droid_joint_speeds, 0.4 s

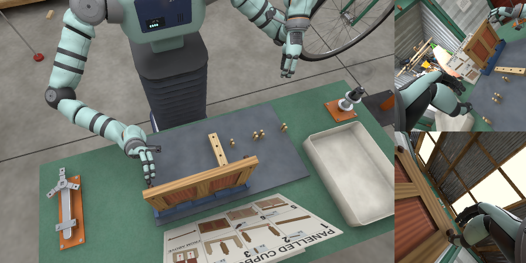R joints 43 46 -53 94 -68 -64 130, 617 -179 254, 100 1 0, 0 27 96, 26, tips 13 20 105, 20 59 105, 5 59 105. L joints 28 46 20 133 108 -129 62, 416 299 283, 18 -7 -98, -92 34 -20, 26, tips 13 -20 104, 20 -58 105, 6 -59 105. Torso joints 289. Base. Camera 814 -98 832, -44 12 -89, 29 96 -2

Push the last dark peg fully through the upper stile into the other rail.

[-0.27, 0.25, 0.06, 0.71, 0.25, -0.15, -0.38, 0.18, -0.001, -0.053, 0.000, -0.001, 0.050, 0.000, -0.001, 0.052, 0.000, -0.01, -0.02, 0.00, 0.00, -0.01, 0.00, -0.01, 0.69, 0.000, 0.000, 0.000, 0.000, 0.000, 0.000, 0.000, 0.000, 0.000, 0.003, 0.000, 0.000, 0.000]
